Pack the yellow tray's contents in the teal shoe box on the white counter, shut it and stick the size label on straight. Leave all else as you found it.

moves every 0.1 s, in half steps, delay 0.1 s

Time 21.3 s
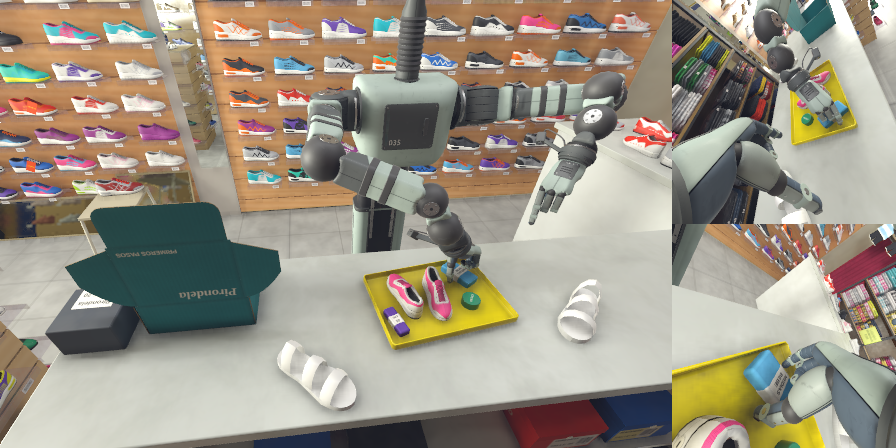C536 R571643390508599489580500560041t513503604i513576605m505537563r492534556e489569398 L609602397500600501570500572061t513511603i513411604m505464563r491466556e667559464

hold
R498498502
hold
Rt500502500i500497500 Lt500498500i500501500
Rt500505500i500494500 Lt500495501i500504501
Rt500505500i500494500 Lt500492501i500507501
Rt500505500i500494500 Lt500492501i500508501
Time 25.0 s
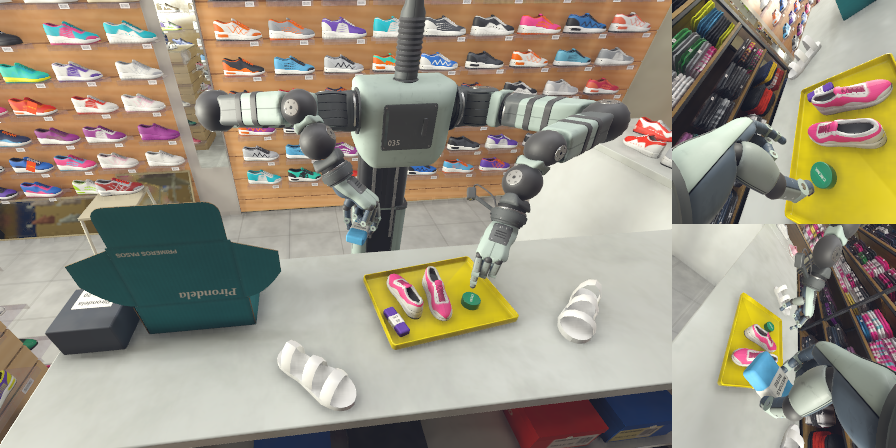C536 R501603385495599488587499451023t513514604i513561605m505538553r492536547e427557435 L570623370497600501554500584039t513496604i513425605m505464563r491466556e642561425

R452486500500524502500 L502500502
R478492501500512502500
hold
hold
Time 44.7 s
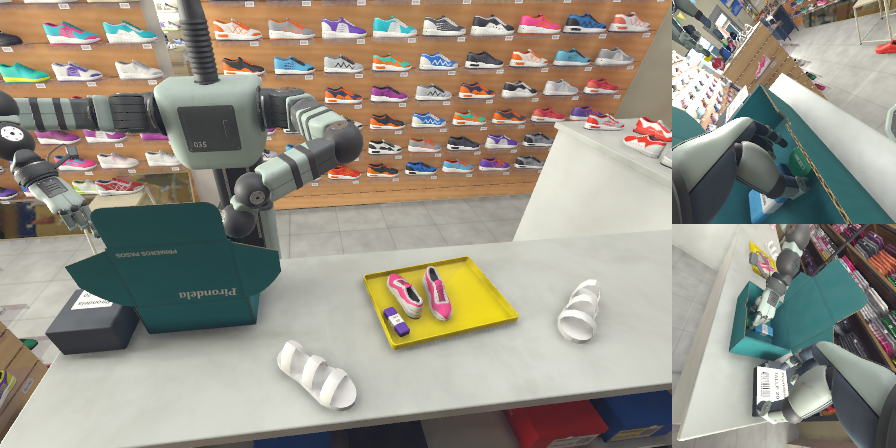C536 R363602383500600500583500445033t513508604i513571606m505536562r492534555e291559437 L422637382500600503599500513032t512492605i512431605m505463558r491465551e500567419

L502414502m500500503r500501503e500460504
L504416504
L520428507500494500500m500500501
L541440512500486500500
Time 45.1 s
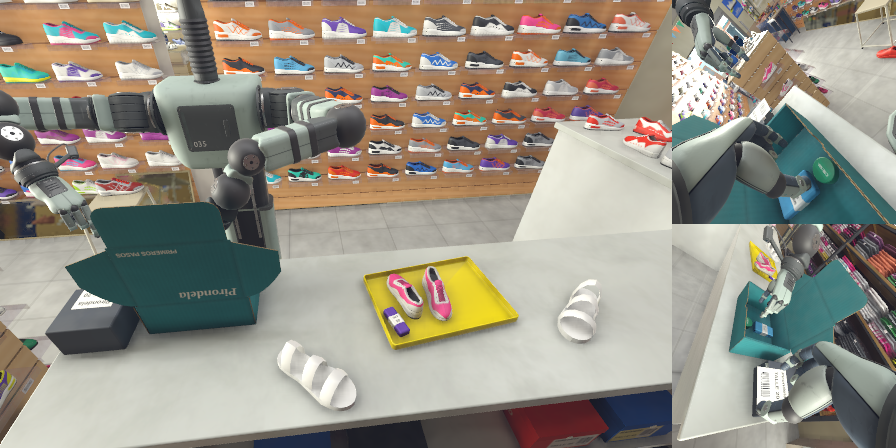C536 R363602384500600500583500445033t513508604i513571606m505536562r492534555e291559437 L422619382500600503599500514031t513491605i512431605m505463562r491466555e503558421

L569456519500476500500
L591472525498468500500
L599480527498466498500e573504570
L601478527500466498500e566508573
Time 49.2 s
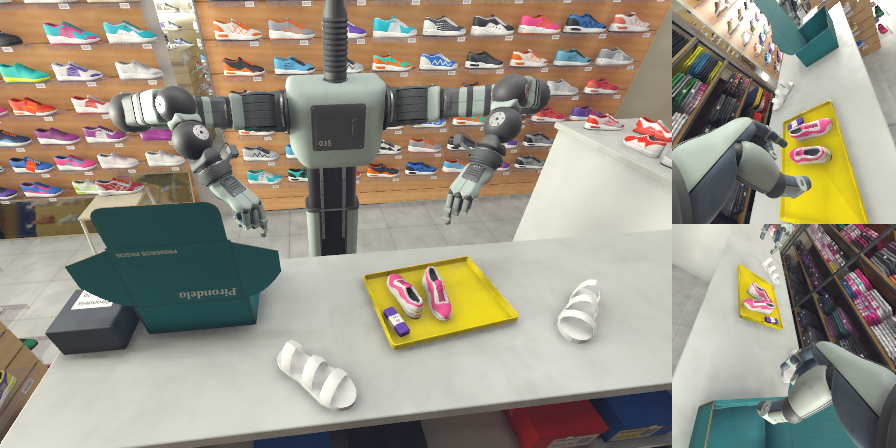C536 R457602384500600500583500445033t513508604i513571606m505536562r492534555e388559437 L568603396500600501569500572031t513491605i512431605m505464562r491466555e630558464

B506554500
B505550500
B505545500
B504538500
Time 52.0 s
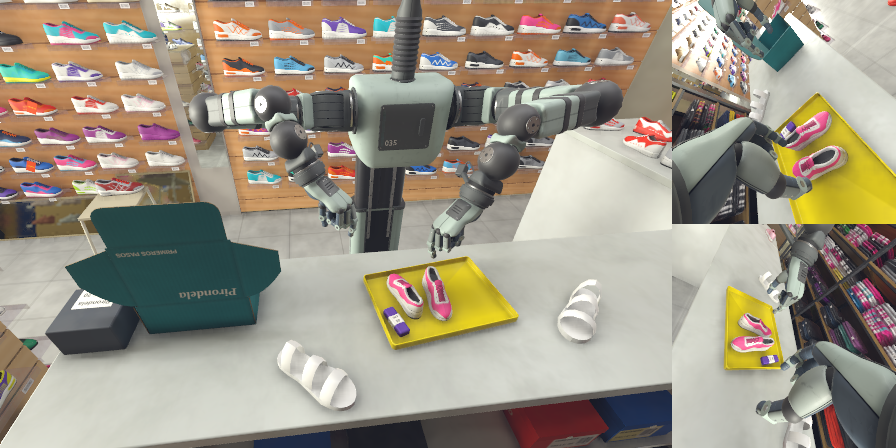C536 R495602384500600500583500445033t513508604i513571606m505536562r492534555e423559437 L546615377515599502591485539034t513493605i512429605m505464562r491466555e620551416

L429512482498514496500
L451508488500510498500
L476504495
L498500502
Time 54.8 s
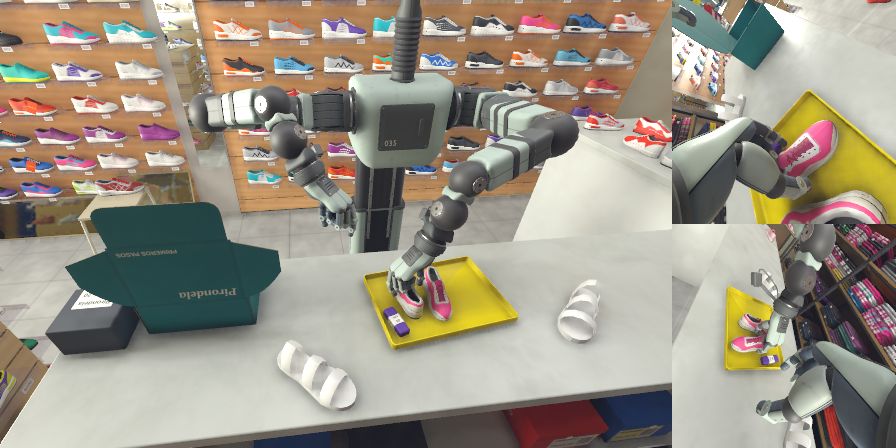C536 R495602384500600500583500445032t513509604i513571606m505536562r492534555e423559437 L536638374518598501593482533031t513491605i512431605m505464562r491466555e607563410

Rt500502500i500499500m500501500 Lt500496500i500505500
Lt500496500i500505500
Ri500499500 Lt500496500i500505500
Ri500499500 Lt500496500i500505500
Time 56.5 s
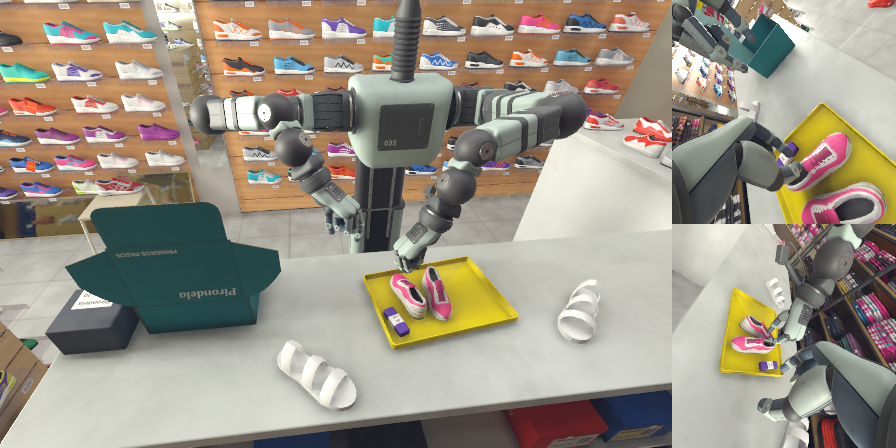C536 R501606379500600494592497460029t513511604i513568606m505536562r492534555e427559430 L537620374518598501592482535006t513475603i513449604m505464559r491466553e610552412

R506502498 Lt500496501
Lt500494500i500506500
L500498504t500494500i501507500
Lt500494500i501507500
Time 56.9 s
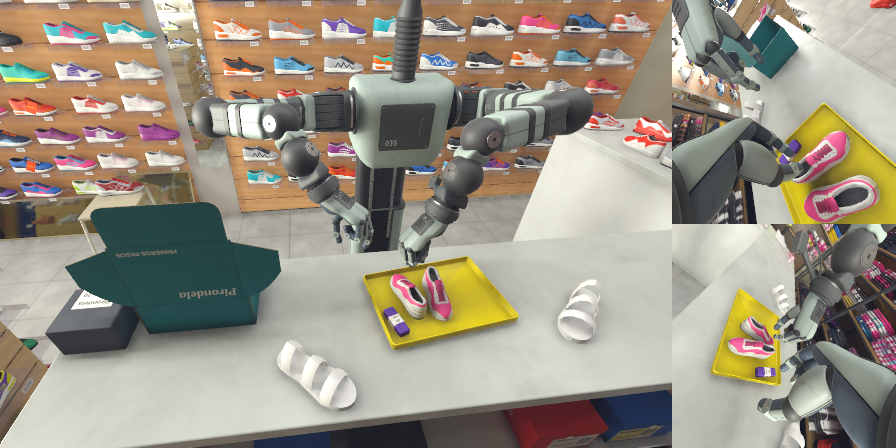C536 R502607377501600492593496464029t513511604i513568606m505536562r492534555e427559430 L538618375519598501592482535001t513471605i513452606m505464562r491466556e610551412

Lt500502500i500496499
Lt500508500i499490500
Lt500511500i499486500
Lt500512500i499487500
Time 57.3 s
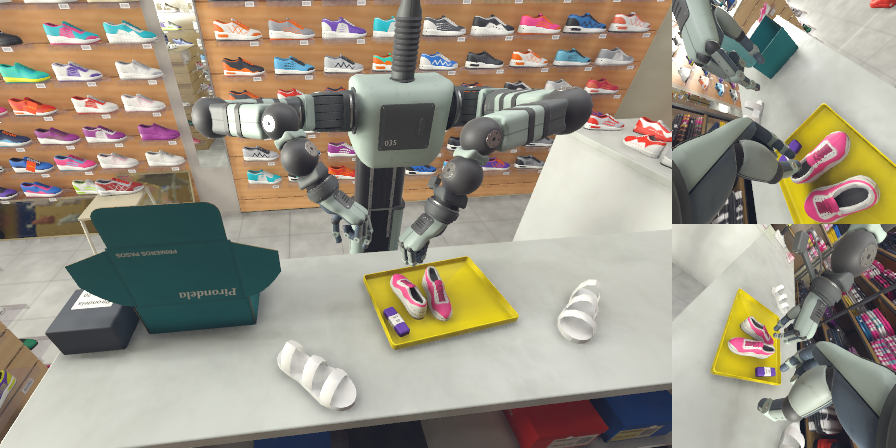C536 R503607377501600492593496464029t513511604i513568606m505536562r492534555e428559430 L538618374518598501592482535005t513473605i513449606m505464562r491466556e610551412

R502498504 Lt499512500i499488500
Lt500512500i500488500
Lt500511500i500490500
hold
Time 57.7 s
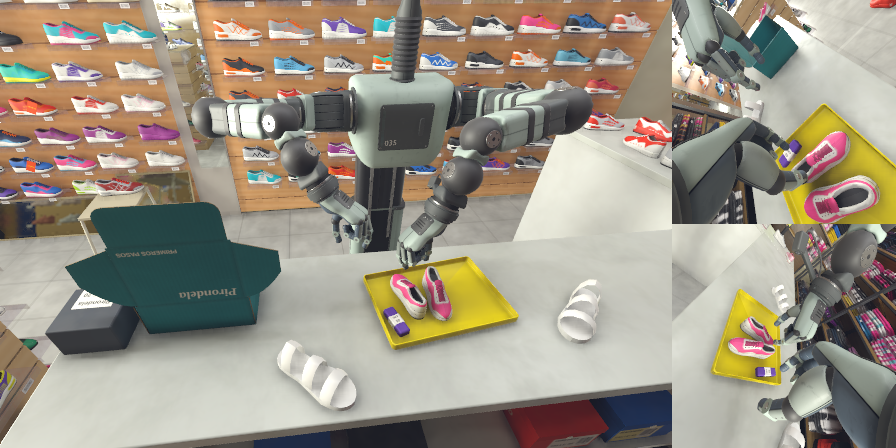C536 R502607378501600492593496464029t513511604i513568606m505536562r492534555e428559430 L538618375519598501592482535027t513488605i513433606m505464562r491466556e610551412

hold
hold
L502504504496500500500i500499500
L500514504488502499500
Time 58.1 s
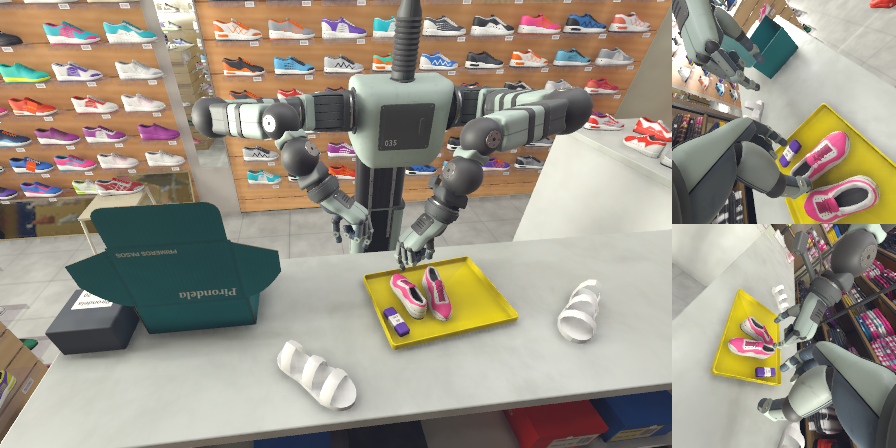C536 R503607377501600492593496464029t513511604i513568606m505536562r492534555e428559430 L538619375519598500592482535034t513493605i513429606m505464562r491466556e610552412

L498528502480504499500
L498540502472504497500
L496548504470504497500
L496554504476504497500
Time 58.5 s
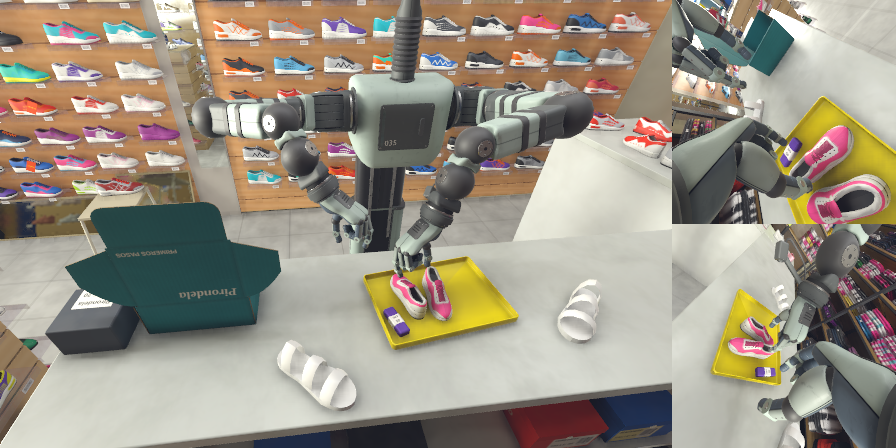C536 R503607378501600492593496464029t513511604i513568606m505536562r492534555e428559430 L537626374520597484593486535035t513493605i513428606m505464562r491466556e611555412

L498552502484502499500
L500546502e498538494
L502534502
L504522502
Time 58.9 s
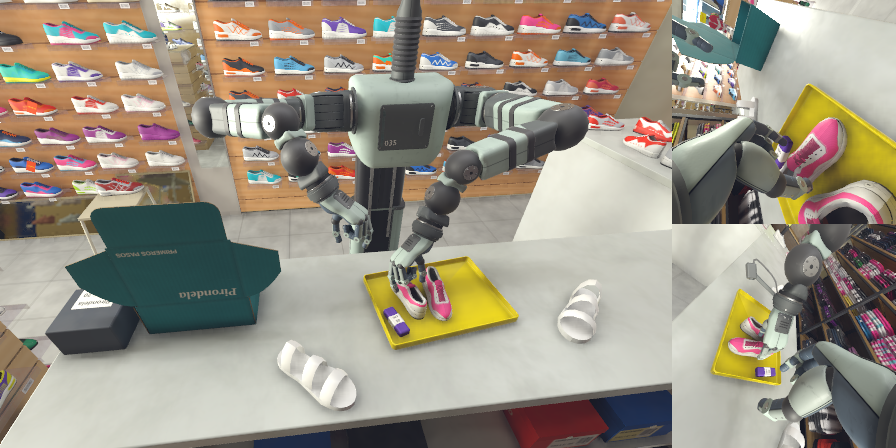C536 R502607377501600492593496464029t513511604i513568606m505536562r492534555e428559430 L537637374521595475593489535035t513493605i513428606m505464562r491466556e611562411

L504512504
hold
hold
hold
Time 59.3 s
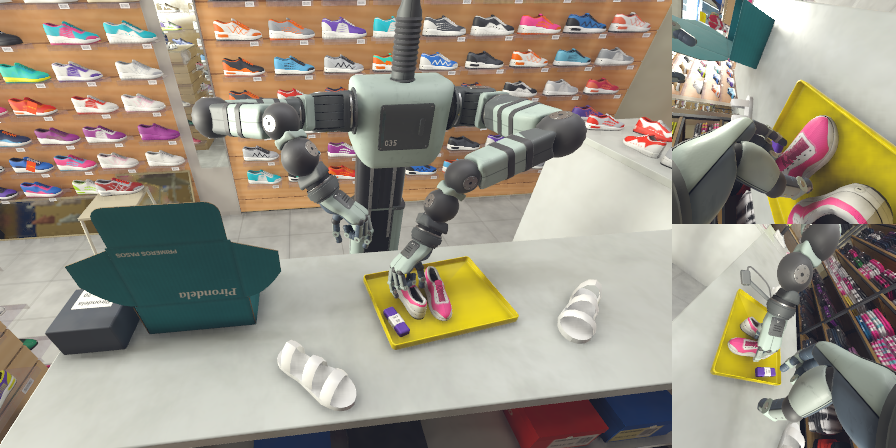C536 R502607378501600492593496464029t513511604i513568606m505536562r492534555e428559430 L537639374521595475593489535034t513493605i513429606m505464562r491466556e611563411

Lt500499500i500502500
Lt500497500i500504500
Li500504500
Lt500497500i500504500
Lt500497500i500505500
Lt500497500i500505500
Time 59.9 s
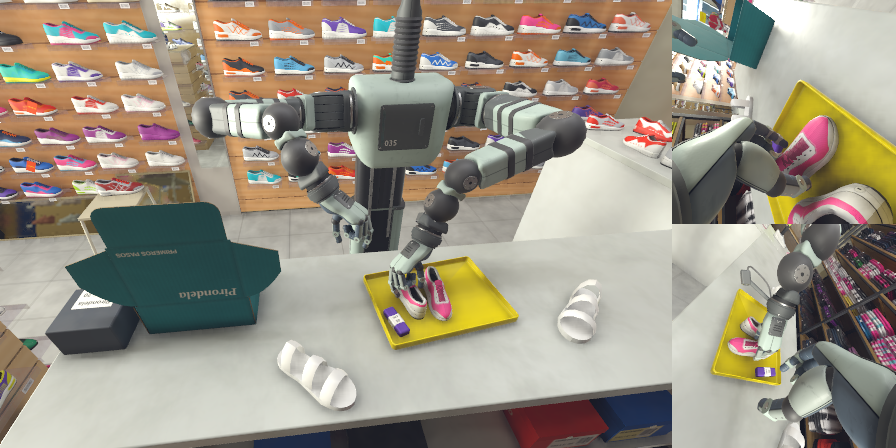C536 R503607378501600492593496464029t513511604i513568606m505536562r492534555e428559430 L537639374521595475593489535029t513490605i513433606m505464562r491466556e611563411

Lt500497500i500505500
Lt500496500i500506500
Lt500495500i500506500
Lt500495500i500506500
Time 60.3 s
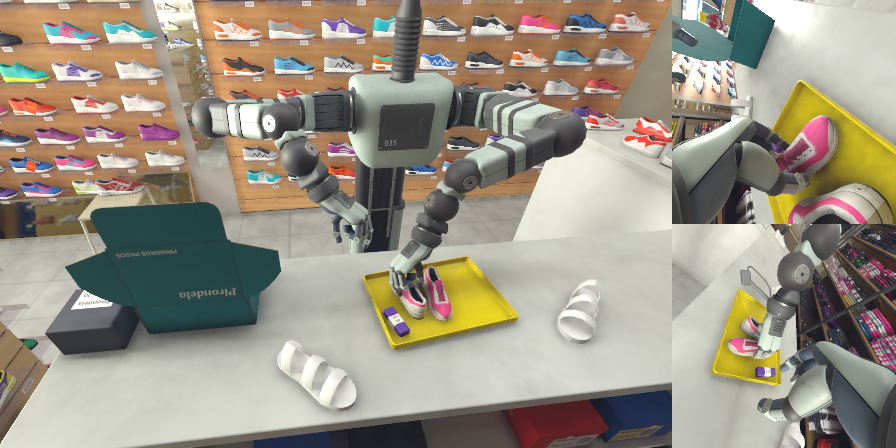C536 R503607378501600492593496464029t513511604i513568606m505536562r492534555e428559430 L537639374521595475593489535021t513486605i513441606m505464562r491466556e611563411

Lt500495500i500506500
Lt500493498i501507498r500500499
Lt501485497i502514496m500500498r500500497
Lt502479494i503520492m500500497
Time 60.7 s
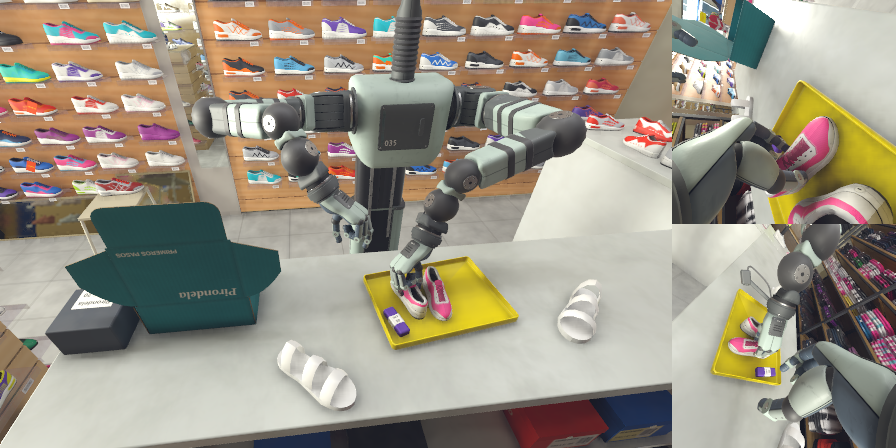C536 R502607378501600492593496464029t513511604i513568606m505536562r492534555e428559430 L537639374521595475593489535018t513484605i513443606m505464562r491466555e611563411

L502490502i502519493
L502474502t502479494i503520493m500500497r500500498
L502452502t501480495r500500498
L502430502m500500497r500500498
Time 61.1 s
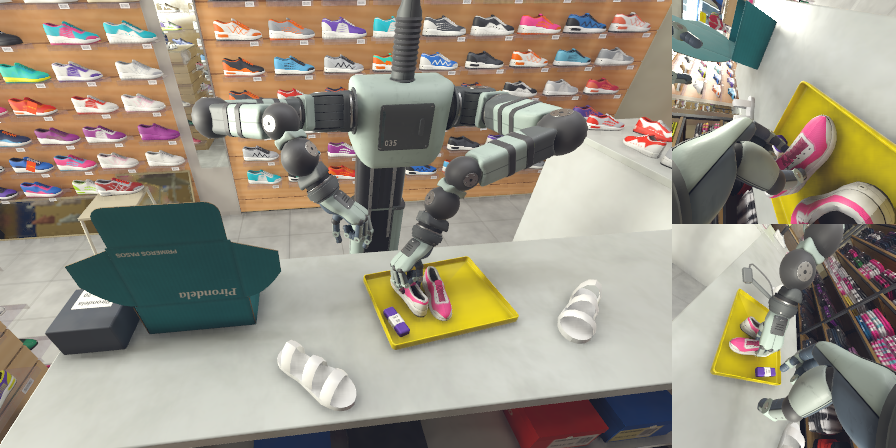C536 R503607377501600492593496464029t513511604i513568606m505536562r492534555e428559430 L537634374521595475593489535014t513481604i513445605m505463558r491466552e611559411

R506500498498496500500 L506420502e504458508
R514508491498488502500 L516424507500498500500m500500497r500500498e515460513
R527516479496478502500 L533436512500494500500t501484496i501516495e527462517
R540524466492468502500 L557452517500488500500t500490498i500510497m500500498r500499498e543470522
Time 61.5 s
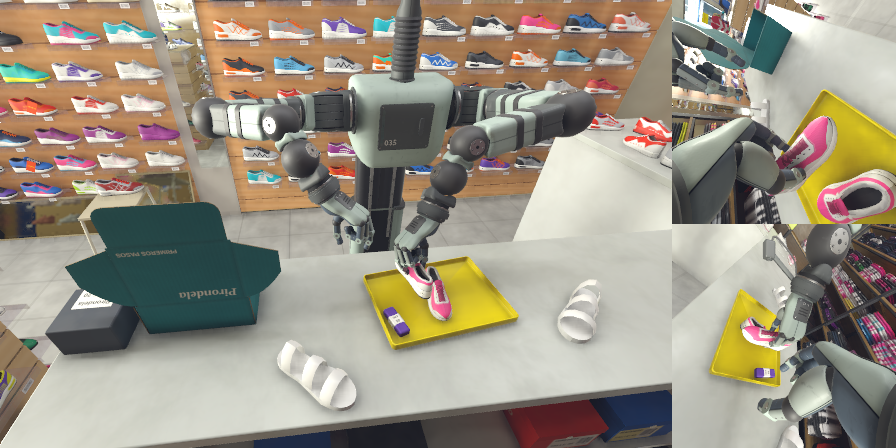C536 R504608376501600491595496470029t513511604i513568606m505536562r492534555e430559426 L539619374521594475592489537013t513481604i514446605m505463555r491466550e615549414

R546528460490462501500 L577464522500484500500t501493499i501507498m500499498r500499498e559482527
R548528458490460501500 L591472529500482500500i501508498
R546526460492460502500 L596478533500482500500r500499499
R544526460492460502500 L596480533500482500500t500490498i501509498r500499499
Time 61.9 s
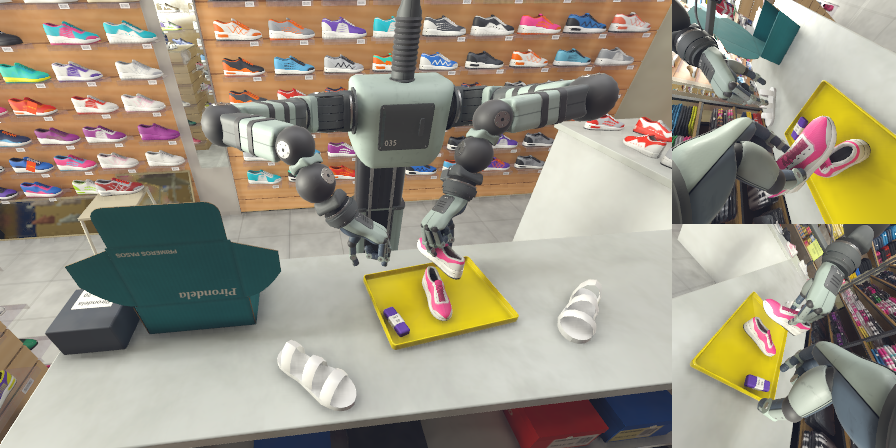C536 R514614366503599485600497499029t513511604i513568606m505536562r492534555e442559415 L556612379524594478587489547015t513482604i513445605m505463553r491465548e630545422

R544528460490460501500 L598480533502482498500
R544528460490462501500 L596480533502480498500e569502556
R540526462490464501500 L596480533500480500500
R531518472492472502500 L597480531500482500500t501488497i502512496
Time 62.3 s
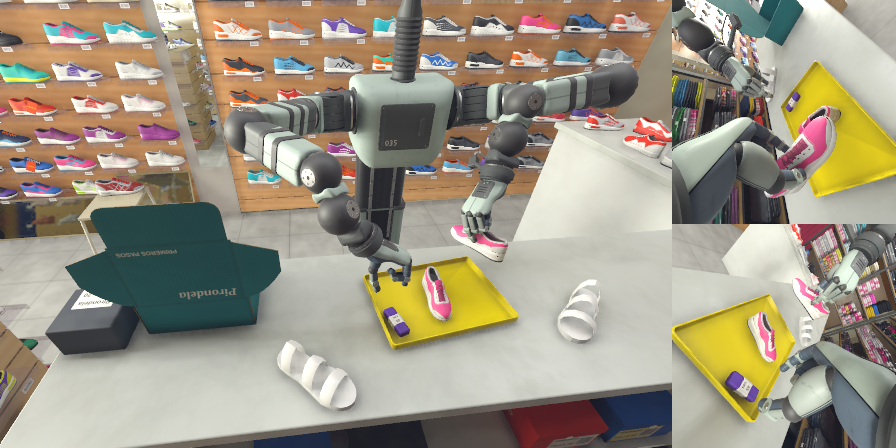C536 R524621357507598481596498529029t513511604i513568606m505536562r492534555e458558405 L578608387527595482579489560015t513482604i512445605m505462553r491464547e646545436

R519510483494482502500 L596480533500480498500
R506502496 L594480535500480498500
L585480530500482498500i502511497
L563484523502488500500
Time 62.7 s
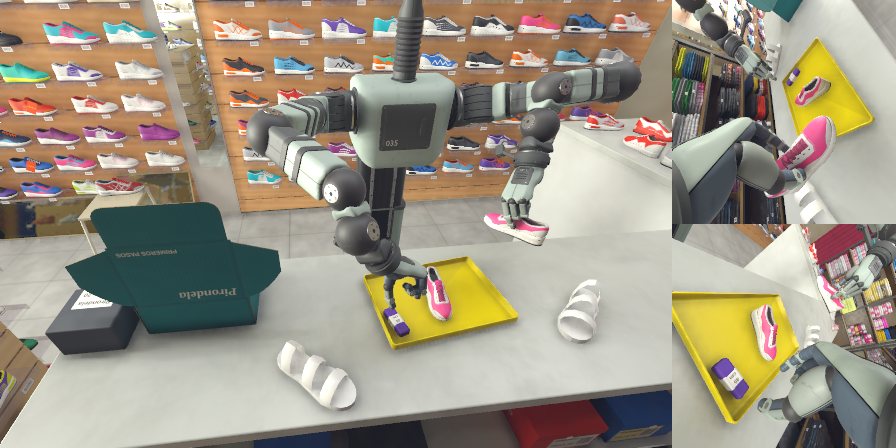C536 R528623353509597479592500540029t513511604i513568606m505536562r492534555e463558402 L599604394529595486570489571015t513481604i513445605m505462553r491464547e659547453

R498500502 L539490514502492500500
L518496505
hold
hold
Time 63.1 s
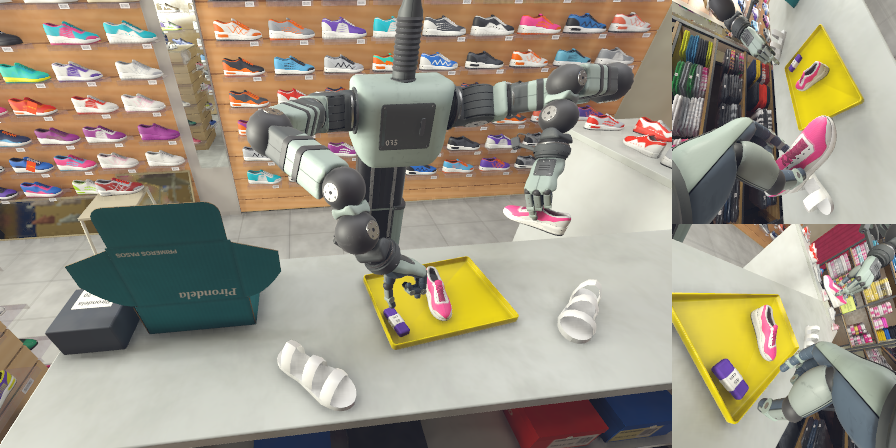C536 R528623353509597479592500540029t513511604i513568606m505536562r492534555e463558402 L607602396530595488566488574015t513481604i513445605m505462553r491464547e661549458

hold
hold
hold
L496498504
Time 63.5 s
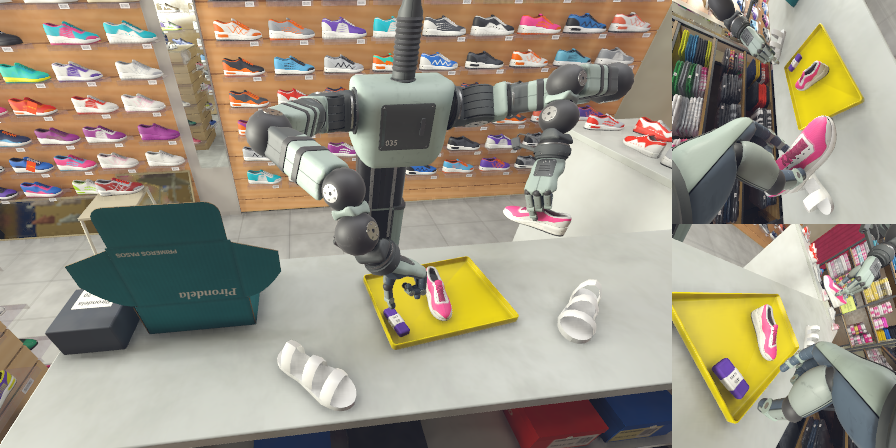C536 R528623353509597479592500540029t513511604i513568606m505536562r492534555e463558402 L607602396530595488566488574015t513481604i513445605m505462553r491464547e661549458

R496500502
hold
hold
hold
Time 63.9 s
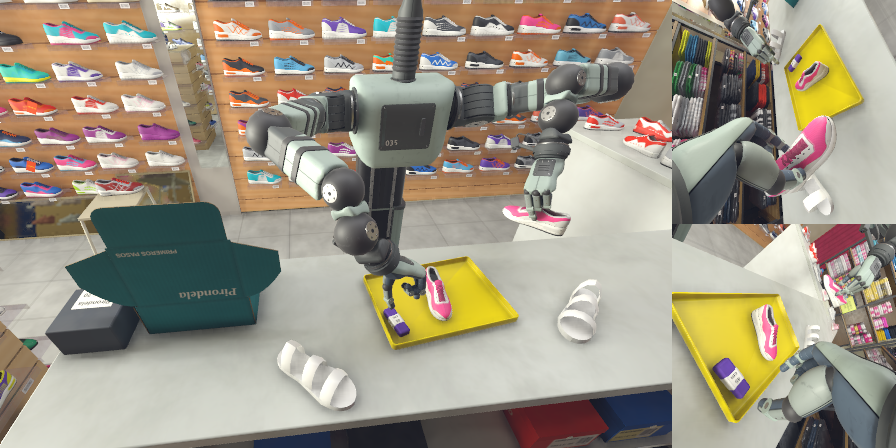C536 R528623353509597479592500540029t513511604i513568606m505536562r492534555e463558402 L607602396530595488566488574015t513481604i513445605m505462553r491464547e661549458

R502510506
R506522508
R505538510
R506548508
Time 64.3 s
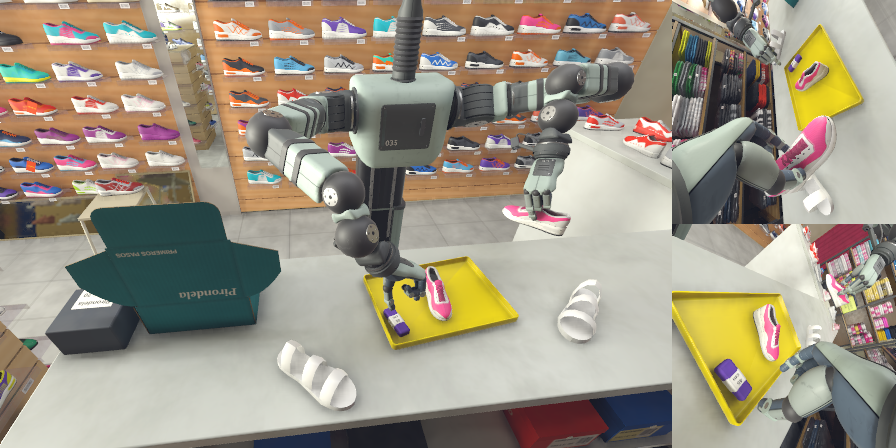C536 R529628354509597479592501540029t513511604i513568606m505536562r492534555e463561402 L607602396530595488566488574015t513481604i513445605m505462553r491464547e661549458

R502552506502498498500
R500552504e512538493
R500546504
R500536504
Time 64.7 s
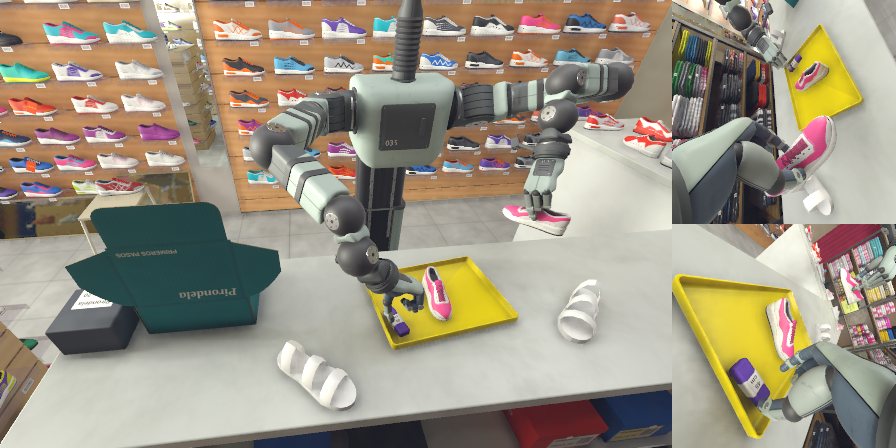C536 R529638355509598480591499541029t513511604i513568606m505536562r492534555e465568401 L607602396530595488566488574015t513481604i513445605m505462553r491464547e661549458

R498524504
R498514502
hold
hold
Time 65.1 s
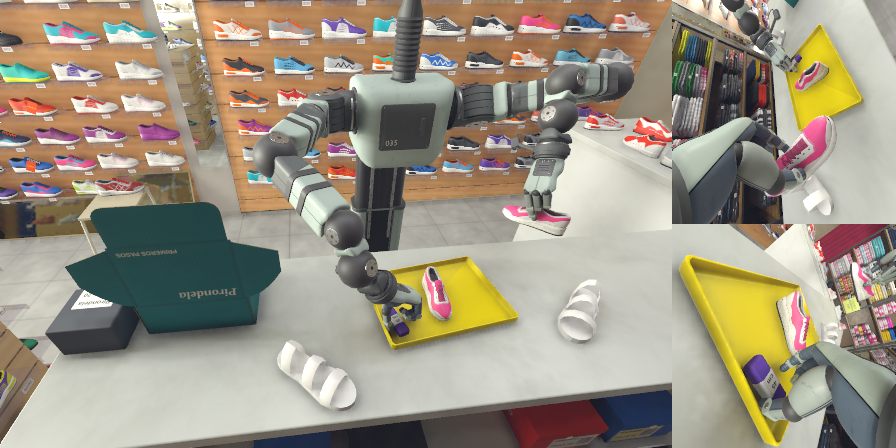C536 R529644355509598480591500541029t513511604i513568606m505536562r492534555e465570401 L607602396530595488566488574015t513481604i513445605m505462553r491464547e661549458

hold
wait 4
Rt500504500i500497500
Rt500505500i500495500
Ri500495500
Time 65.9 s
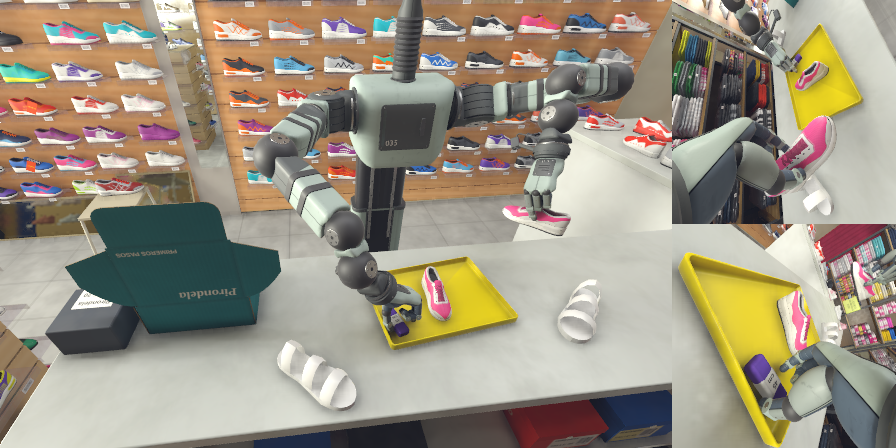C536 R529643354509598480591499541024t513514604i513564606m505536562r492534555e465570401 L607602396530595488566488574015t513481604i513445605m505462553r491464547e661549458

Rt500504500i500494500
Rt500504500i500494500
Ri500494500
Rt500504500i500494500
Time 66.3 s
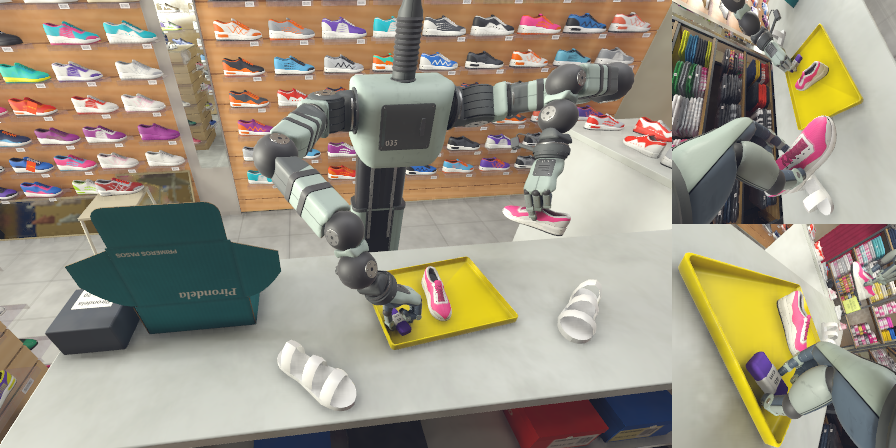C536 R529643354509598480591499541016t513518604i513558606m505536562r492534555e465570401 L607602396530595488566488574015t513481604i513445605m505462553r491464547e661549458

Rt500504500i500494500
Rt499504500i500493500
Rt499502500i500496499
Rt500507498i501492497m500500498r500500499
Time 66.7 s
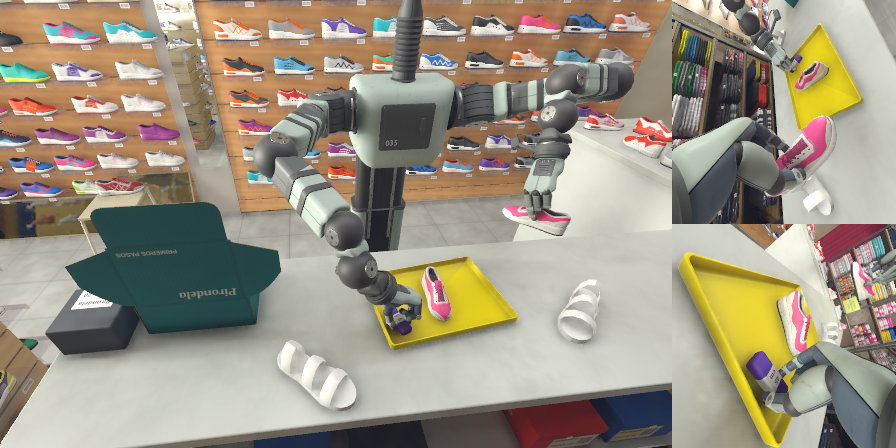C536 R529643354509598480591499541014t512519605i513554606m505536562r492534555e465570401 L607602396530595488566488574015t513481604i513445605m505462553r491464547e661549458

Rt501512497i502489496m500500497r500500497
R498490502
R498470502t501513497i501489497m500500497
R500446502i501489497r500500498 Lt502489498
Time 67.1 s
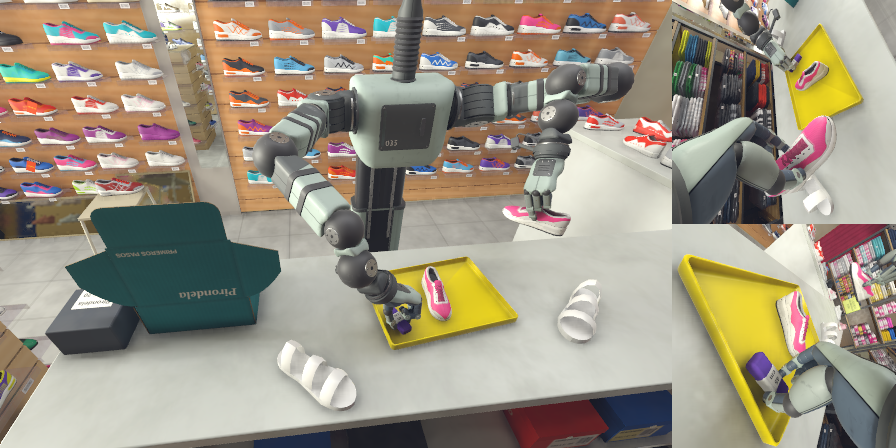C536 R529639354509598480591499541012t513521604i513553605m505536559r492534552e465568401 L607602396530595488566488574015t513481604i513445605m505462553r491464547e661549458

R500426502m500500497r500500498
R494420506500506500500t501511497r500500498
R485424515500512502500
R475436525500520500500m500500497r500500498e453482524
